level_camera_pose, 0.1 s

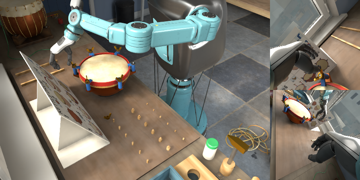R -312 579 1245, 0 100 0, -25 0 -97, 26, tips 15 26 125, 24 67 126, 6 67 125. L -325 621 872, 0 100 0, 87 0 49, 32, tips 12 -25 124, 24 -72 126, 7 -73 126. Base. Camera 790, -1 67 75, 100 1 0
R422645561500600500475500403026t500500500i500500500m500500500 L419655468500600500587500549032t500500500i500500500m500500500 B500500500

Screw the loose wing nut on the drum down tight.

R422645561500600500475500403027m499500501 L421655471500600500588500548034t505501500m500499500
